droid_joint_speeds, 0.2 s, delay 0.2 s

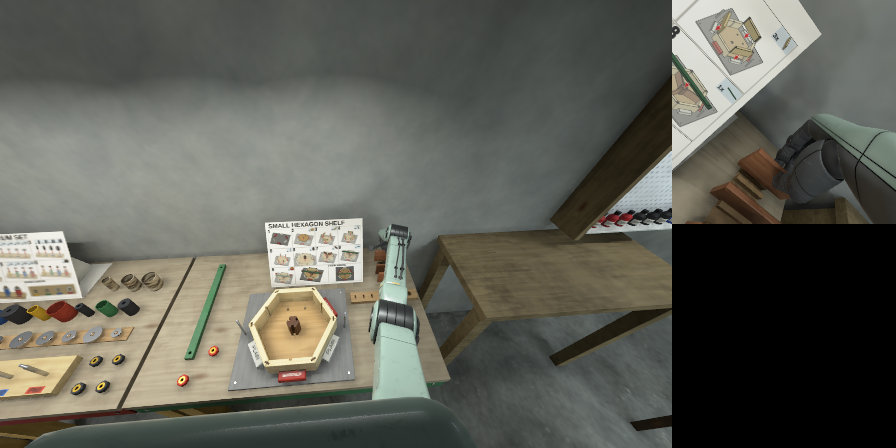R joints -71 47 44 3 -52 -24, 320 753 117, 21 1 -98, -1 100 1, 2, tips 19 45 148, 30 65 150, 8 65 150, -13 50 70. Torso joints 755. Base. Head 86 42. Camera 36 84 902, 5 74 -67, 100 -7 0

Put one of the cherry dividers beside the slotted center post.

[-0.08, -0.29, 0.89, 0.03, -0.60, -0.04, 1.00, 0.000, 0.000, 0.000, 0.000, 0.000, 0.000, 0.000, 0.000, 0.000, 0.000, 0.004, -0.007, 0.000, 0.000, 0.000, 0.00, 0.00, 0.00]
